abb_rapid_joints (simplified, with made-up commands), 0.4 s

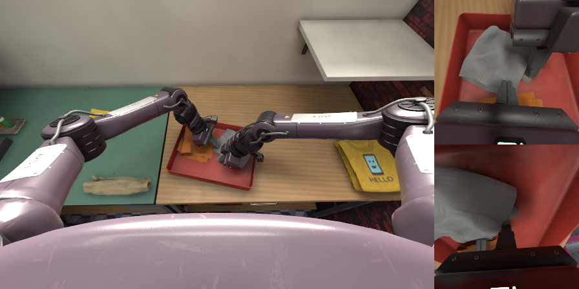R joints 74 34 -111 98 -38 -8 69, 432 -21 21, 7 42 -91, -98 20 2, 0. L joints 61 21 -84 61 -62 13 -163, 500 1 24, -18 -55 -82, -95 31 0, 0. Torso joints 789. Base. Head 0 60. Camera 124 -1 683, 50 0 -86, 0 -100 0
T_ROB_R: MoveAbsJ [74.4,33.6,-111.3,98.0,-37.6,-8.3,69.2], v10, fine, tool0;
T_ROB_R: g_MoveTo 0.0;
T_ROB_L: MoveAbsJ [61.4,20.9,-84.0,61.4,-61.9,12.6,-162.9], v10, fine, tool0;
T_ROB_L: g_MoveTo 0.0;
Set_torso [788.7];
Set_base [0.0,0.0,0.0];
Set_head [0.1,59.6];

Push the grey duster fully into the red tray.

T_ROB_R: MoveAbsJ [74.2,33.4,-111.4,97.4,-37.5,-8.1,69.0], v10, fine, tool0;
T_ROB_R: g_MoveTo 2.1;
T_ROB_L: MoveAbsJ [61.3,20.1,-84.4,60.1,-61.4,12.9,-163.3], v20, fine, tool0;
T_ROB_L: g_MoveTo 5.0;
Set_base [0.0,-0.2,0.0];
Set_head [0.2,59.6];
